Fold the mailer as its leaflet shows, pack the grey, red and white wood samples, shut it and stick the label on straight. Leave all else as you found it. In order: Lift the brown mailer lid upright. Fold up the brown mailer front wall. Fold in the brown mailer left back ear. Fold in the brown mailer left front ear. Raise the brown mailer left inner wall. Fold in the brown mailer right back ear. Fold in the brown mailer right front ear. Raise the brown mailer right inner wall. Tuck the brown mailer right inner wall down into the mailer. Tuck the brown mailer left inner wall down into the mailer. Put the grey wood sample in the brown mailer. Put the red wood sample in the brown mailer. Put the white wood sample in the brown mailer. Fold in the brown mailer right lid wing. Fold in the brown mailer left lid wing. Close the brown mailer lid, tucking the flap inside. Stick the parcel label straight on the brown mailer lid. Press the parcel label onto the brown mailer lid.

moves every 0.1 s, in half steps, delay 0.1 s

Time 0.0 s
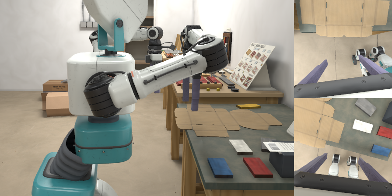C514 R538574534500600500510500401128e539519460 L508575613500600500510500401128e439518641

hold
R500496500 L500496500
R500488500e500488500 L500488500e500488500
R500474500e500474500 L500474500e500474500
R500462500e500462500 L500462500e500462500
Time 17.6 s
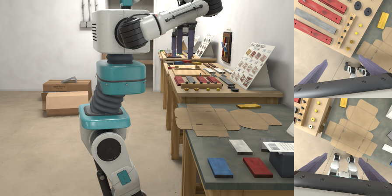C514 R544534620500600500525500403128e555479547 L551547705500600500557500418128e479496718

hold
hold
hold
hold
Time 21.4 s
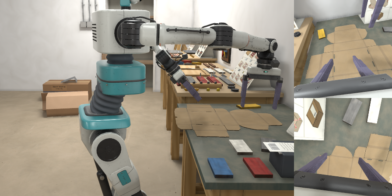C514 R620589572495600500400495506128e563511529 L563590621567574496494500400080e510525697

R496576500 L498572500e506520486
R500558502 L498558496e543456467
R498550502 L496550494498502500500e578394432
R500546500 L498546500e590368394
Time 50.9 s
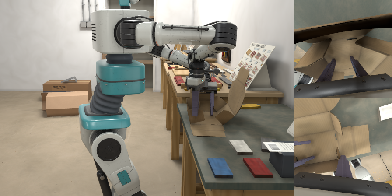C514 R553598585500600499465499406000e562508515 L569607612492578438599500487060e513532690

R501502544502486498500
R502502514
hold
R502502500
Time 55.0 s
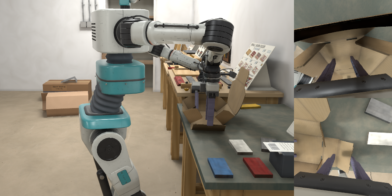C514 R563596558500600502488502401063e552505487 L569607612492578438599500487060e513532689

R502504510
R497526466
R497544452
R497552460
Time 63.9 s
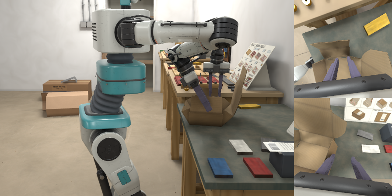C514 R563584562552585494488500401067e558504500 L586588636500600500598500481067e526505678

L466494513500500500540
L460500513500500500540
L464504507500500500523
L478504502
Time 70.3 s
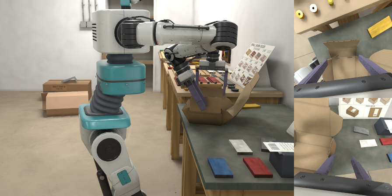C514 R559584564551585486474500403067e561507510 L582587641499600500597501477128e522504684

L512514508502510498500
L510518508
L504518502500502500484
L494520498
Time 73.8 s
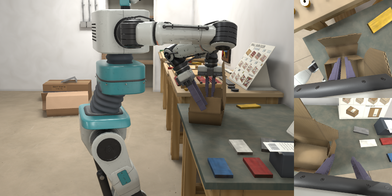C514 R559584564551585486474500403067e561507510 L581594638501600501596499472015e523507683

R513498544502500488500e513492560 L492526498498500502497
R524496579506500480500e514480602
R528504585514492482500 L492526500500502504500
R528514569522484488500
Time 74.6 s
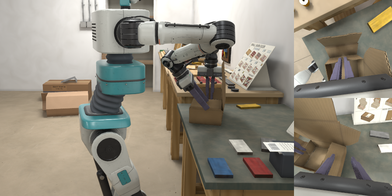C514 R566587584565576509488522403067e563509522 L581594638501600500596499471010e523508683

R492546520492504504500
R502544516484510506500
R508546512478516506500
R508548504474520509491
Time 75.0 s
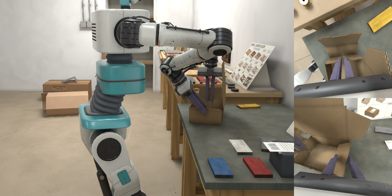C514 R565598588563577498481513403045e562516533 L581594638501600500596499471011e523508683

R504544496478518508500
R502538494486512506487
R500526490492506504500
R502516494500500502487
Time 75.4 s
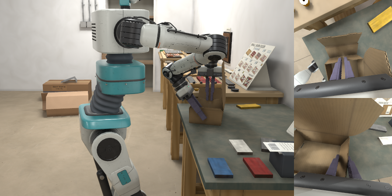C514 R565604587559578482471500404026e561520540 L581594638501600500596499472011e523508683

R500508490
R500504492502500502490
R500502492500500502500
R500500492500500502494 L494516502500500502489
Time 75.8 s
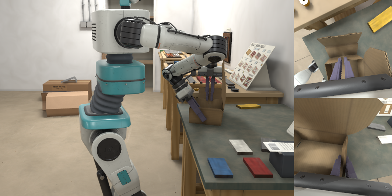C514 R565604585559579482471500404014e561520539 L581594638501600500596499472011e523508683

L494480498500502502500
L492444490498504502500
L495442474496506500500
R500498500 L495468460494510500500
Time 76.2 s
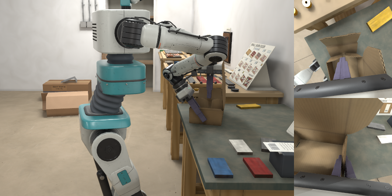C514 R565604584558579482471500404011e561520538 L579586636501600499595499469000e522504684

L490490430490520502500
L486496404484528502500
L484498392482530500500
R500500500500500500496 L484500392482530500500
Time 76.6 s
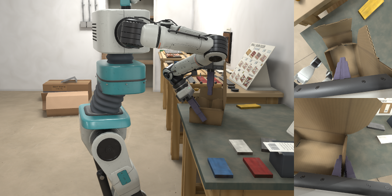C514 R565604584558579482471500404010e561520538 L577584617499599488588496452000e526505678

R500502500500498500508 L486500392482530500500
L484500394484530500500
L484500394484530500500
R500502500500500500500 L484506400484528500500
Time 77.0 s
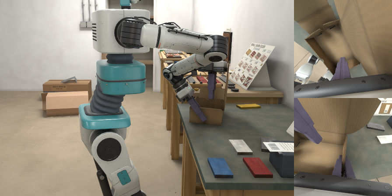C514 R565604584559579482471500404010e561520538 L573584596495597478577490437000e530510667

L488520428488518500500
L491536462
L496540486
R500500500500500500510 L500534496e500512494
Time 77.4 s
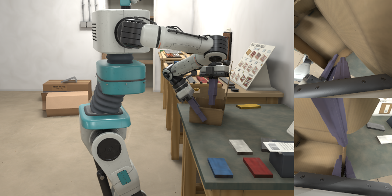C514 R565604584559579482471500404009e561520538 L571589583492596472569485429000e531515661

L502522502e500504498
R500500500498500500500 L504522504500500500500
R500496498490500504500
R498498492480500506500 L504522504
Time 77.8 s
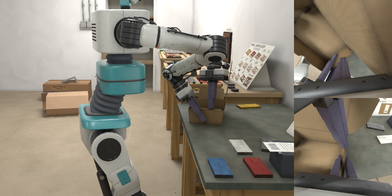C514 R565604584558579480471497404020e561520539 L570590583491595471569485429000e531515661

R498500490484500504500 L504524506
R500502492 L504528506
R500504494 L504536506
R502506496 L504546508
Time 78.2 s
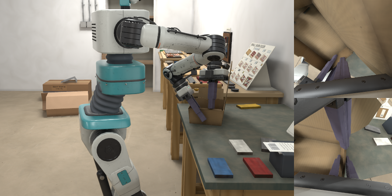C514 R564604583557578474471490405020e561520541 L570591583492595470569484429000e531515661

R502506500 L504550508
R504508502 L504554508
R506506504
R506504504
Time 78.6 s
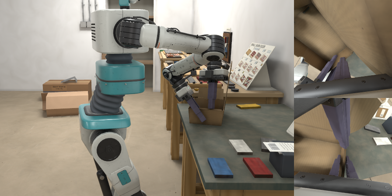C514 R564605583557578474471490405020e560520541 L570591583491595469569483430000e531516661

R506502504
hold
hold
hold
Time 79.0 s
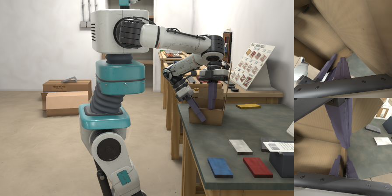C514 R564605584557578474471490405020e560520542 L571591583491595469569483430000e531516661

hold
hold
R508502498
hold
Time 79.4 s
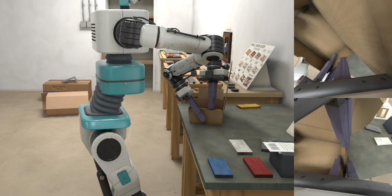C514 R564604584557578474471490405020e560520542 L571591583491595469569483430000e531516661

hold
hold
L504556510
hold
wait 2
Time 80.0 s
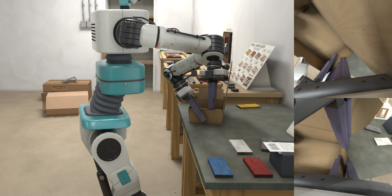C514 R565604583557578474471490405020e560520541 L571591583491595469569483430000e531516661

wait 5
L504518506
R506504502502500502504 L504486504
R506504508510500498500 L502480502
R504500514520500494490 L500482500502500498540
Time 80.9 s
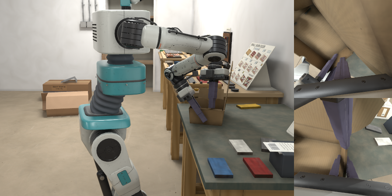C514 R566605585558579479471495404020e561520540 L571588583491595472569485429000e531514661

R500500506514500496490 L502480512502498498540
R498500496504500500485 L507472528504494500540
R498498494500500500500 L511478564510484500540
R498498494 L518492598514474500539
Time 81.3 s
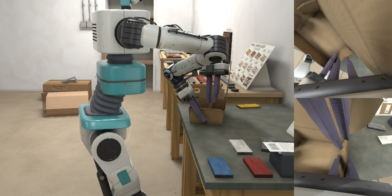C514 R565604584559579482471500404010e561520538 L573584593495597476575488435051e530510666

L521500614518470500500
L519504614518468502500
L519504612520468502500
L519502612520468500500
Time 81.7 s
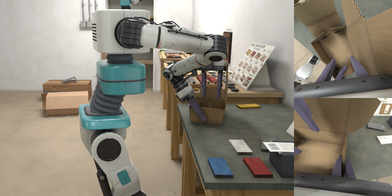C514 R565604584559579482471500404010e561519538 L577584615498599487587495451062e526506677

L519502614520468500500
L518504608518470500500
L514516584512480500500e488492520
L509522554506490500500
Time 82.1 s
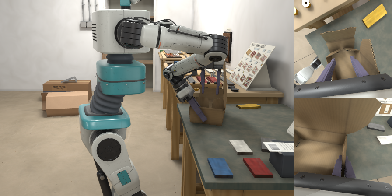C514 R565604584559579482471500404010e561520538 L581586638500600499596500471062e523503683

L505516526
L502508508
hold
hold
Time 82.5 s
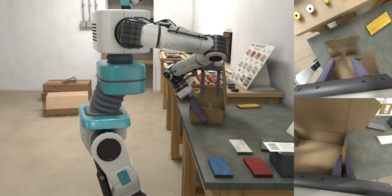C514 R565604584559579482471500404010e561520538 L581587640500600500596500471062e522504684

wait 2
R498500500
R496500500
R496500500
hold
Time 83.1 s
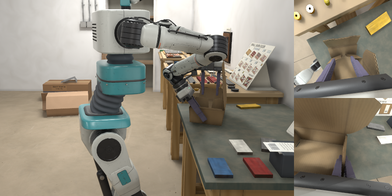C514 R565604584559579482471500404009e561520538 L581587640500600500596500471062e522504684

hold
L500510498502500500504
L500520496
L500524496
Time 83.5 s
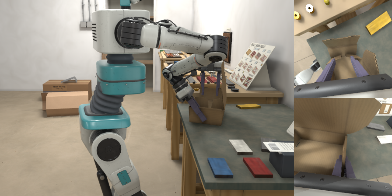C514 R565604584559579482471500404009e561520538 L581590640500600501596500471062e523505683

L500522498
L498516496
L496512492500500502497
L496510490
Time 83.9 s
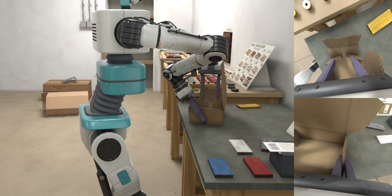C514 R565604584558579482471499404010e561520538 L581592639500600500596500472063e523506683

L496512490502502500491
L496514490502502500500
R502498504502498500497 L496514492502502500495
L496516492
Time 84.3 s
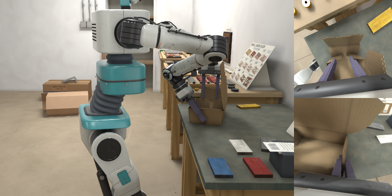C514 R564605584558579482470499404010e561520538 L581592638499600500596501472049e523506682

R502496504500498498507 L498518492502502498495
L498518494
L500520494
hold
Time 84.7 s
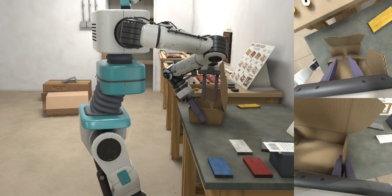C514 R564605583558579481470499405010e561520538 L580592638499600499596501472045e523507682

hold
hold
hold
L498498500
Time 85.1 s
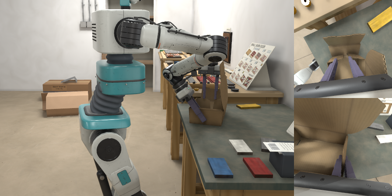C514 R564605583558579481470499405010e561520538 L581592637499600499596500472045e523507682

R502496506502498498490 L500480504504502500491
L508472516
R498498500 L513478530
L513494536
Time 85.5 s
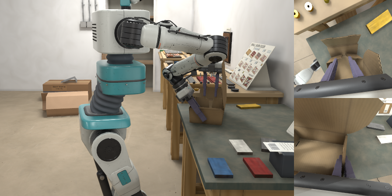C514 R565604584559579482471500404008e561520538 L582588641500600501596501471036e523504683

L511506534
L506506522
hold
hold
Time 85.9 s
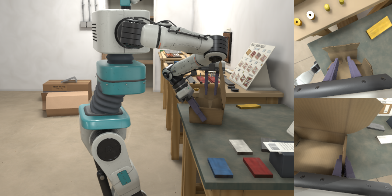C514 R565604584559579482471500404008e561520538 L583588646499600501596501471036e522505685

hold
L500528500498500498500
L498552498
L496550492
L492536484
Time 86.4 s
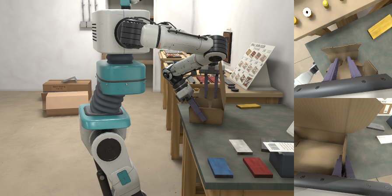C514 R564604584558579482471499404008e561520538 L584594645502600499596498472036e521508685

L483532472
L479528460
L477522451
L477518447508506508520
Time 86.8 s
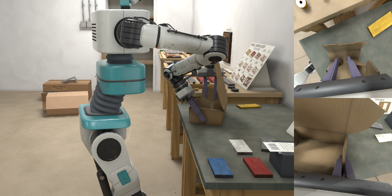C514 R564605582556580477466496406010e561520538 L582596639504600495597495474036e521510685

L477516449
L475518451512508508540
L473520457514510510529
L473520457514510512530
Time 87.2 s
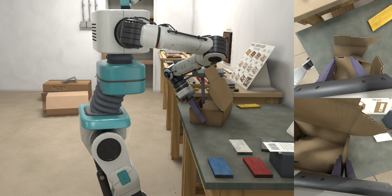C514 R564605581556579476466496406011e561520538 L581596634505600494597494476069e522510684

L475518455
L475518455
hold
L475518459508510512497
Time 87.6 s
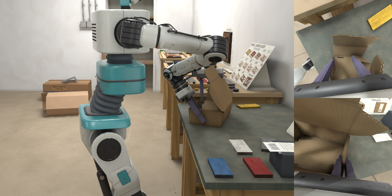C514 R564605580556579476466496406011e561520537 L581596633506600496597494476072e523509683

L475512465
L477500471508510512492
L484480484
L490472512510508512504
